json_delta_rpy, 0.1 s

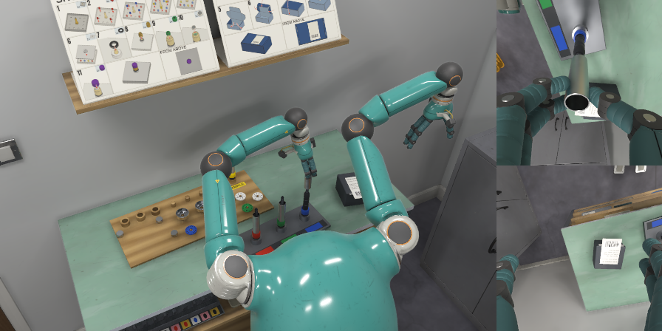R 341 -491 405, 0 0 -100, 0 100 0, 126, tips 0 -75 146, 12 74 147, -12 74 147. L 459 -138 250, -3 -24 -97, 100 -6 -1, 16, tips 0 17 145, 12 -17 146, -12 -15 146. Base. Camera -671 374 1376, 72 -19 -67, -26 -96 -1

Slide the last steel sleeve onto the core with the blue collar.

{"left": {"position": {"x": 0.2, "y": -0.4, "z": -11.9}, "grip": 0.01}}
